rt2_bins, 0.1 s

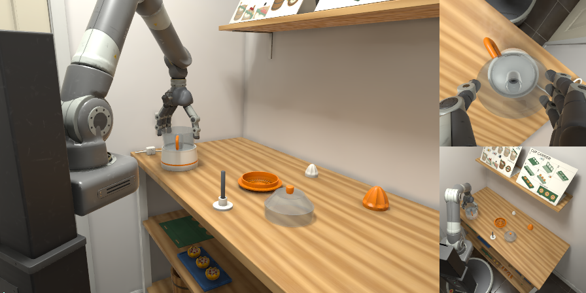R 584 113 144, -1 0 -100, -4 100 0, 134, tips 0 -79 176, 30 72 179, 0 79 178, -30 72 179. Camera -436 -673 434, 83 49 -26, 51 -86 1

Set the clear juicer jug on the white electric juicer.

0 128 128 128 128 128 128 23 128 126 128 128 129 128 128 129 128 128 130 128
